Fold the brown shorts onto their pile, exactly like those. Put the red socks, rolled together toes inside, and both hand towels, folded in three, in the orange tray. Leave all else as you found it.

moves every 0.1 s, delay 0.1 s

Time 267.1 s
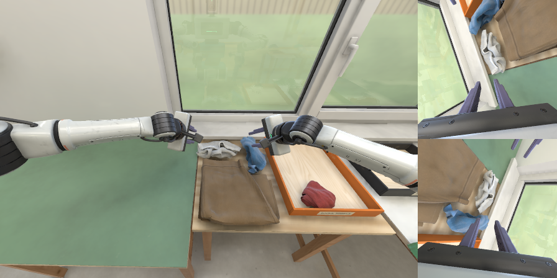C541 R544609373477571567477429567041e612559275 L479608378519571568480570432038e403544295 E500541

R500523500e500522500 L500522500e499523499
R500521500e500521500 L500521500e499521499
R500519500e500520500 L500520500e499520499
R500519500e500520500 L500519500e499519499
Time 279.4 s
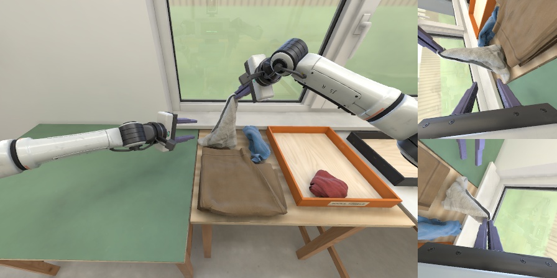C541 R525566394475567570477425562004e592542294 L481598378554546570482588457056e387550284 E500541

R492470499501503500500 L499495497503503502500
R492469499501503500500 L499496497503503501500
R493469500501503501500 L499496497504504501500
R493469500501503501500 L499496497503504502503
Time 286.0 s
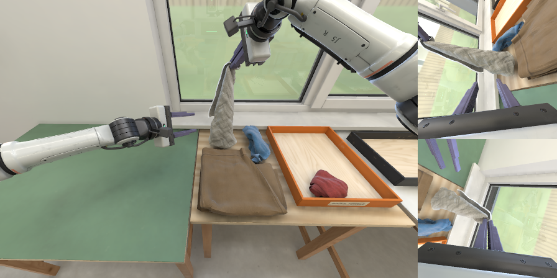C541 R518539393481564575484423562004e581527297 L481589376559539571511583446053e384552281 E500541

L502498502495496493500
L502498502495496493500
L502498502495496493500
L502498502495496493497
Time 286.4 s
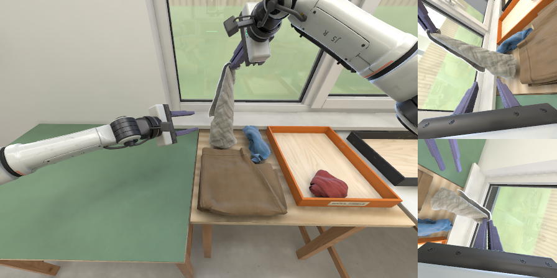C541 R518539393481564575484423562004e581527297 L482587377558538572524577440053e385555281 E500541

L502499502495495493500
L502499502495495493496
L503498502495496493500
L503499503495496493500
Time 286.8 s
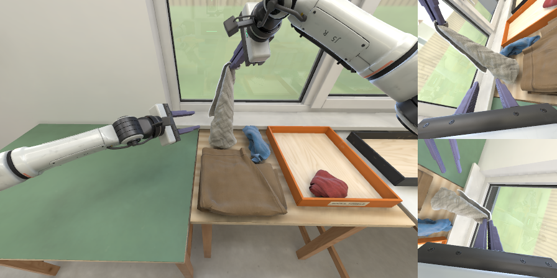C541 R518539393481564575484423562004e581527297 L483587378557537573537567436049e386558281 E500541

L503499503495496493500
L503499503496496493500
L503499503496495493500
L503499503495495493497e504504502
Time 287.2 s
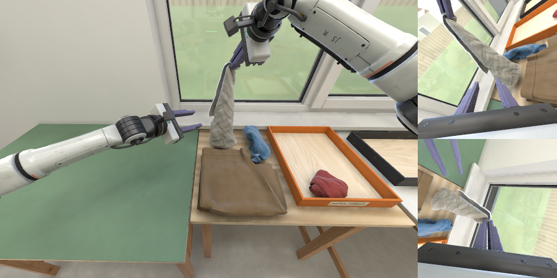C541 R518539393481564575484423562004e581527297 L484586380556536574549558435049e388562282 E500541

L503499503495496493500
L503499504495496493500
L504500504495496493496
L504500504495496493500
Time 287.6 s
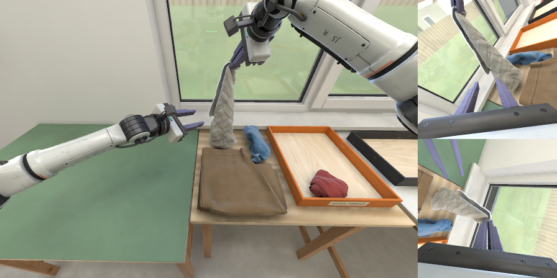C541 R518539393481564575484423562004e581527297 L486586381556536575558547434049e391564283 E500541

L504500504495496493500
L504500504495496493500
L504499504496495493500
L504499505496495493497
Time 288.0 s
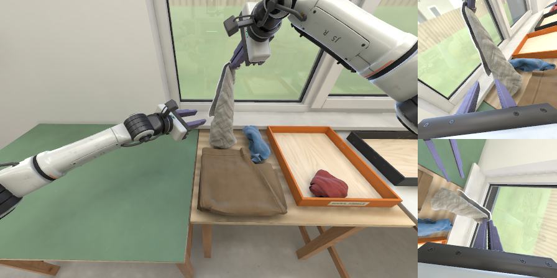C541 R518539393481564575484423562004e581527297 L488586383555536576567535435045e394567284 E500541

L504500505495496493500
L505500505495496493500
L505500505495496493500
L505501505495496493500
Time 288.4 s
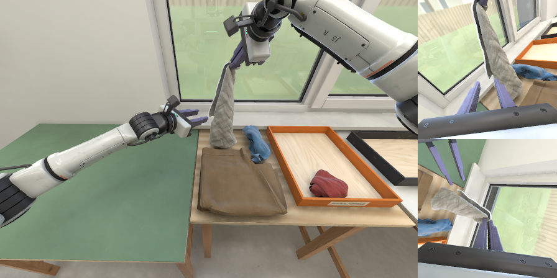C541 R518539393481564575484423562004e581527297 L490586385554536576575522437042e397570285 E500541

L505500506496496494500
L506500507496496495496
L509503512
L512507516500499499494
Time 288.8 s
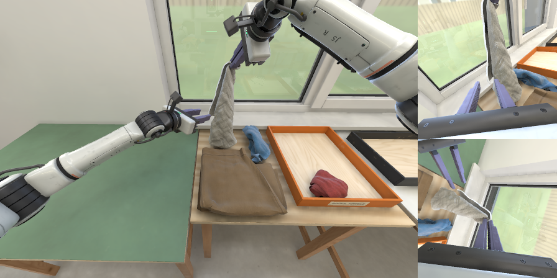C541 R518539393481564575484423562004e581527297 L492586388552536577579513440042e401571286 E500541

R500500500 L512509518
L511508518
L509506514500500500500
L507505509
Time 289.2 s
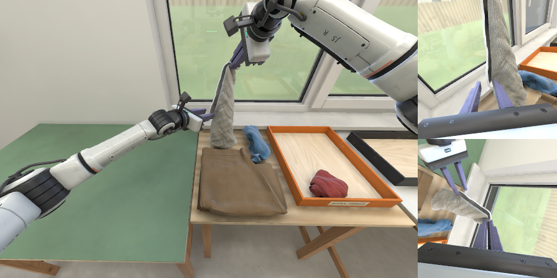C541 R518539393481564575484423562004e581527297 L498590397552536577579513440036e410572291 E500541

L503503504
L501500502
hold
L500500500
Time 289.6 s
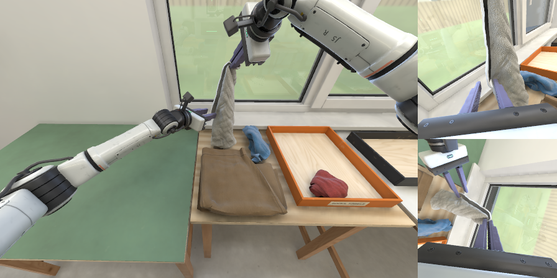C541 R518539393481564575484423562004e581527297 L499591398553536577579513440036e412571291 E500541

hold
hold
hold
hold
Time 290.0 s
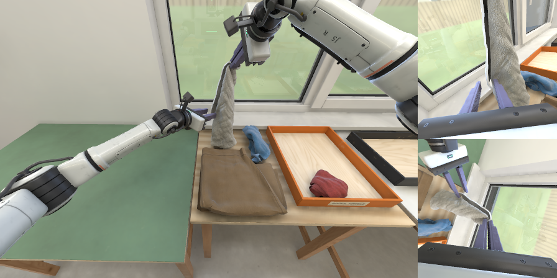C541 R518539393481564575484423562004e581527297 L499591398552536577579513440036e412571291 E500541

hold
hold
hold
hold
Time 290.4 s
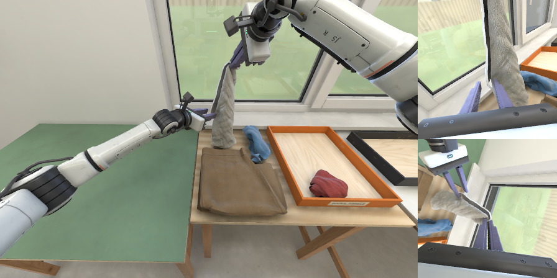C541 R518539393481564575484423562004e581527297 L499591398552536577579513440036e412572291 E500541

hold
hold
hold
hold
hold
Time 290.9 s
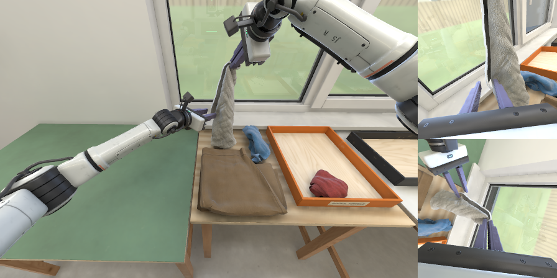C541 R518539393481564575484423562004e581527297 L499591398552536577579513440036e412572291 E500541

hold
L500499500500500500497
hold
L500498501500500500493
L500497501
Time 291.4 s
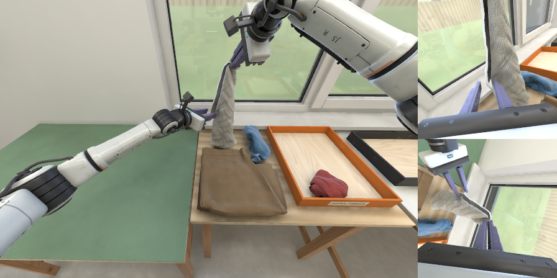C541 R518539393481564575484423562004e581527297 L499590398552536577579513440036e412571291 E500541

L501497501500501499487
L502497502
L501498503
L502500503
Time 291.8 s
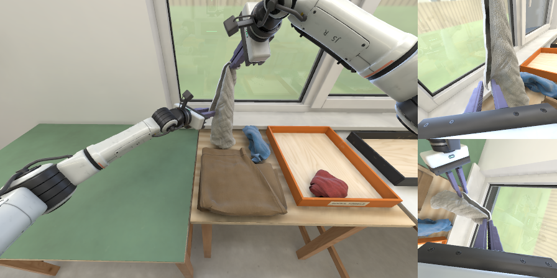C541 R518539393481564575484423562004e581527297 L499589399553535577579512440023e412570292 E500541

L502501504
L503501505
L503501504500500500493
L503501501
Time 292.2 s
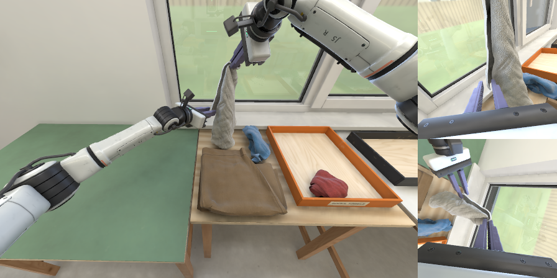C541 R518539393481564575484423562004e581527297 L500589401553535577579512440023e414569293 E500541

L502501500
Le500498501
hold
hold
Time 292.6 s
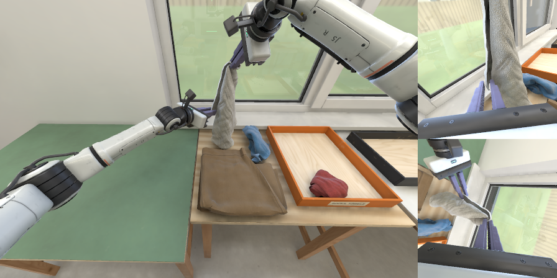C541 R518539393481564575484423562004e581527297 L501590401553535577579512440016e414569293 E500541

hold
hold
hold
L501500500500500500497
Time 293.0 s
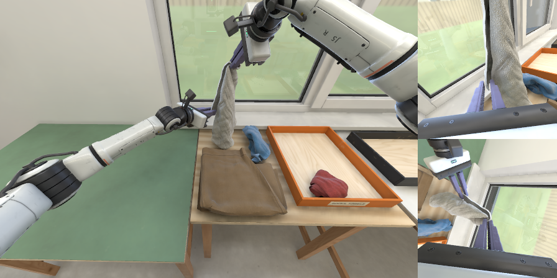C541 R518539393481564575484423562004e581527297 L501590401553535577579512440016e414569293 E500541

hold
hold
hold
hold
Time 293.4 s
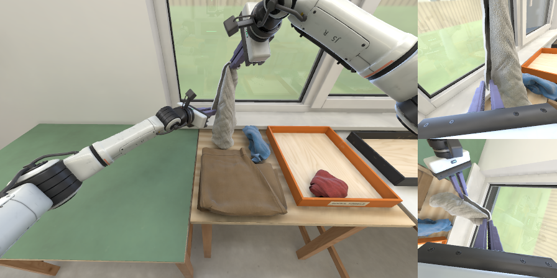C541 R518539393481564575484423562004e581527297 L501590401553535577579512440013e415569293 E500541

hold
hold
hold
L500500500500500500487
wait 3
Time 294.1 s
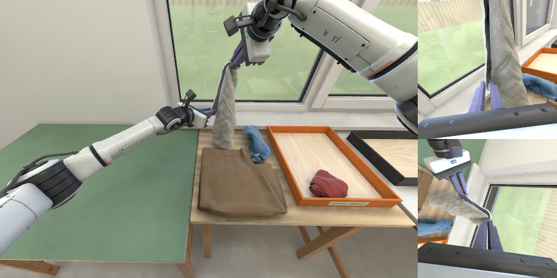C541 R518539393481564575484423562004e581527297 L501590401553535577579512440013e415569293 E500541

hold
hold
hold
hold
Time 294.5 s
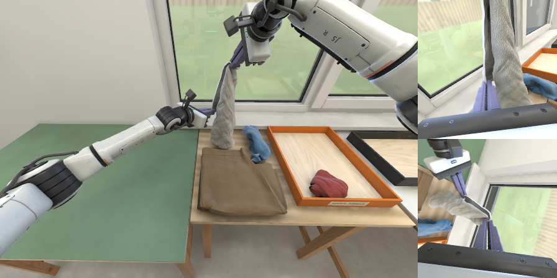C541 R518539393481564575484423562004e581527297 L501590401553535577579512440003e415569293 E500541

hold
hold
hold
hold
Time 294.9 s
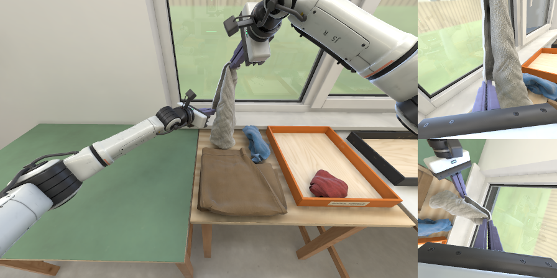C541 R518539393481564575484423562004e581527297 L501590401553535577579512440003e415569293 E500541

hold
hold
hold
hold
hold
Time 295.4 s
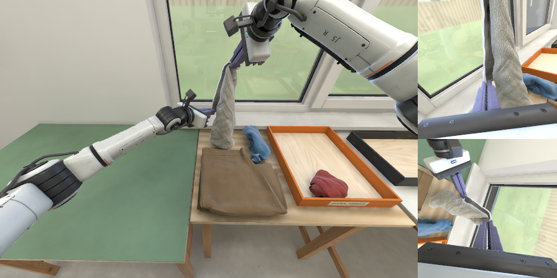C541 R518539393481564575484423562004e581527297 L501590401553535577579512440003e415569293 E500541

hold
hold
R500499500 L498498499501500502500
R501497500500499500500 L495496499501501504500
R501495500 L493492499501502505500
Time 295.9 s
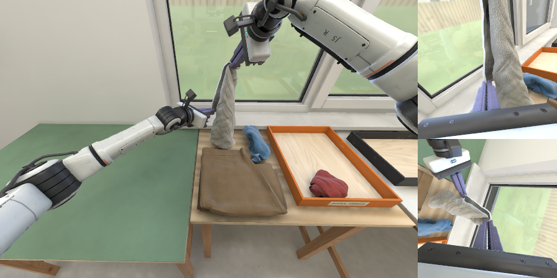C541 R518538393481564575484423562004e581527297 L501589401553536577578514440003e414569293 E500541

R502495500501498501500 L492490499502503507500
R502494499 L490488499503503509500
R503493499501498501500 L489485498502503510500
R503492499501497500500 L487483498502504511500
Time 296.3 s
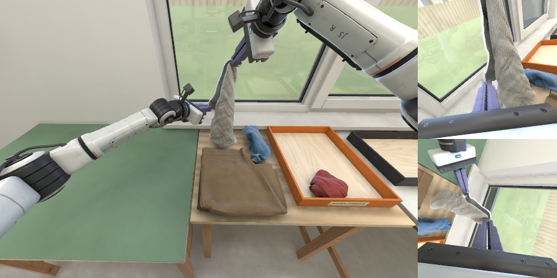C541 R519536393478563575483422561004e582526297 L497584400551539576574525437003e411564294 E500541

R503493499501497500500 L488482498503504511500
R502492500501498501500 L487482498503504510500
R502492500501498501500 L487482498503504510500
R502492499 L487480498502503511500e491476500
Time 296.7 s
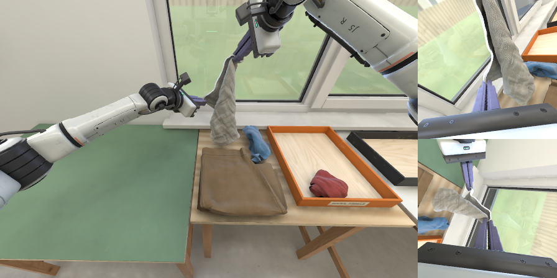C541 R520533393475562574481422559004e584526296 L491576399549544575565539435003e406555295 E500541

R503493499 L487479497502503511500
R503493499 L486478497503504511500
R503492500 L486478497503504511500
R503492500 L487477497502504511500
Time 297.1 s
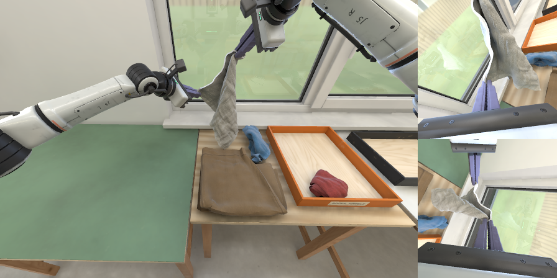C541 R521529392474562574480421559004e584524296 L484566398545550574552553433003e402544294 E500541

R503492499 L487476497502504511500
R502492499 L488476498503504510500
R502492499 L490475498503503510500
R502492500 L491474497502503511500
